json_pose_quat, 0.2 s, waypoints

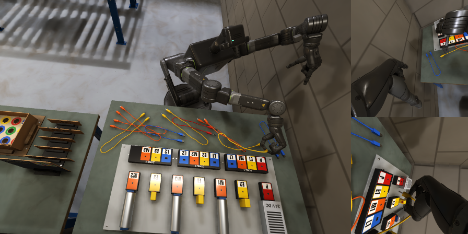R 787 -123 982, 27 -67 -70, 91 42 -5, 1, tips 18 35 106, 18 57 108, 6 45 63, -10 43 56, -22 42 51. L 545 181 1152, 0 0 -100, -100 0 0, 72, tips 15 12 123, 15 -106 124, 6 -44 74, -10 -40 66, -21 -39 60. Base. Camera 773 -671 1742, -39 27 -88, 45 89 8
{"right": {"position": [0.787, -0.123, 0.982], "rotation": [0.314, 0.488, 0.781, -0.230], "gripper": 0.001, "thumb": [0.018, 0.035, 0.106], "index": [0.018, 0.057, 0.108], "middle": [0.006, 0.045, 0.063], "ring": [-0.010, 0.043, 0.056], "little": [-0.022, 0.042, 0.051]}, "left": {"position": [0.545, 0.181, 1.152], "rotation": [0.002, 0.707, -0.707, -0.001], "gripper": 0.072, "thumb": [0.015, 0.012, 0.123], "index": [0.015, -0.106, 0.124], "middle": [0.006, -0.044, 0.074], "ring": [-0.010, -0.040, 0.066], "little": [-0.021, -0.039, 0.060]}, "base": [0.000, 0.000, 0.000]}

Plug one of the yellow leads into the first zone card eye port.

{"right": {"position": [0.811, -0.146, 0.975], "rotation": [0.423, 0.368, 0.794, -0.235], "gripper": 0.000, "thumb": [0.020, 0.056, 0.093], "index": [0.023, 0.036, 0.091], "little": [-0.021, 0.041, 0.052]}, "left": {"position": [0.545, 0.182, 1.152], "rotation": [0.001, 0.707, -0.707, -0.001], "gripper": 0.071, "index": [0.016, -0.106, 0.124]}, "base": [0.000, 0.000, 0.001]}
